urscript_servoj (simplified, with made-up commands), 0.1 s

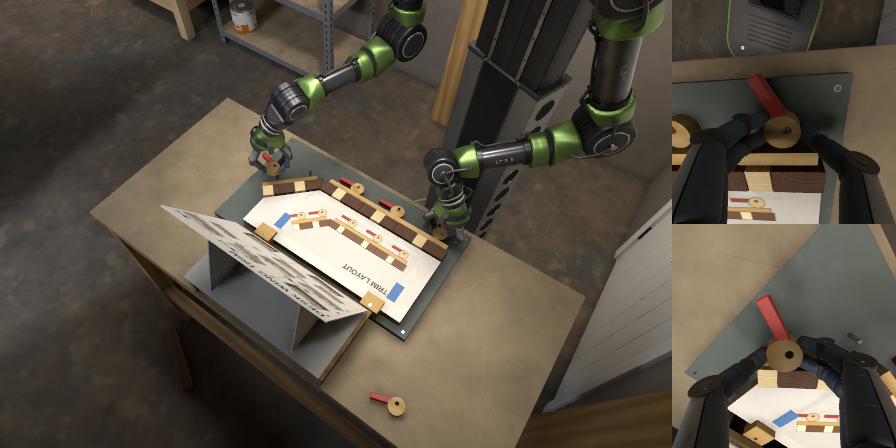R joints 0 -4 94 -15 -52 -157, 502 -240 85, 0 0 -100, -95 30 0, 31, tips 0 -25 145, 12 22 145, -12 23 145. L joints -31 -28 106 -28 -102 -48, 235 181 42, 3 -6 -100, -19 98 -6, 31, tips 0 24 144, 12 -24 146, -12 -24 146. Torso joints 823. Base. Camera 812 547 1094, -29 -44 -85, -83 56 -1
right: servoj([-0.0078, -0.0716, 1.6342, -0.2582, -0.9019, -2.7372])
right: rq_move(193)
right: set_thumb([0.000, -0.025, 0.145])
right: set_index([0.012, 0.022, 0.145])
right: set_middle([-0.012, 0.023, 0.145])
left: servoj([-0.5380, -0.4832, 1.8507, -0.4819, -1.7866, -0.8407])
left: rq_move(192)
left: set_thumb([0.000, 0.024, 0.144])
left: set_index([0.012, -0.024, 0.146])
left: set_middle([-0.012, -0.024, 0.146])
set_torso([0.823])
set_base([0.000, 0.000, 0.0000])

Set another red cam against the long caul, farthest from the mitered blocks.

right: rq_move(223)
right: set_thumb([0.000, -0.001, 0.136])
right: set_index([0.012, 0.005, 0.139])
right: set_middle([-0.012, 0.003, 0.138])
left: servoj([-0.5183, -0.4884, 1.8426, -0.4739, -1.7541, -0.8492])
left: rq_move(191)
left: set_thumb([0.000, 0.026, 0.144])
left: set_index([0.012, -0.025, 0.146])
left: set_middle([-0.012, -0.026, 0.146])
set_base([0.000, 0.000, -0.0001])
